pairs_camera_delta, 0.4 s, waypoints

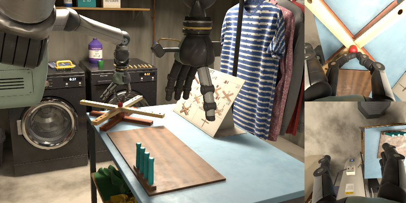R 88 2 698, -3 96 29, -37 -28 89, 126, tips 0 -75 145, 23 74 147, 0 74 147, -23 74 147. L -159 -13 1646, -3 96 30, 92 -9 37, 0, tips 0 10 146, 23 -101 131, 0 -5 144, -23 -100 131. Base. Camera 580, 2 -96 -29

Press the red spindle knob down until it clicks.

R: position x=-1 y=-1 z=+0 rotation rx=+0.0 ry=+0.0 rz=-0.1 | L: position x=-2 y=-3 z=+0 rotation rx=-0.2 ry=+0.0 rz=+0.1 thumb thumb_x=+0 thumb_y=-18 thumb_z=-9 index index_x=+0 index_y=+2 index_z=+1 middle middle_x=+0 middle_y=+19 middle_z=-9 ring ring_x=+0 ring_y=+2 ring_z=+3 | base forward=+0 left=+0 turn_left=+0.0
